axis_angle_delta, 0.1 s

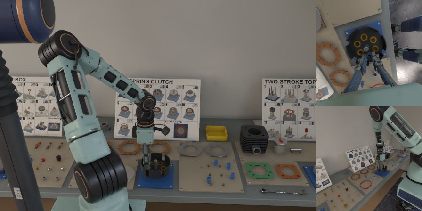R 396 -75 67, 0 0 -100, -100 -1 0, 18. Base. Camera -544 -196 824, 88 7 -47, 7 -100 -2

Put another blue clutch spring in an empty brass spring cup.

position: 0.0 0.0 2.1; rotation: -0.16 -0.75 0.64 0.1; gripper: 1.8
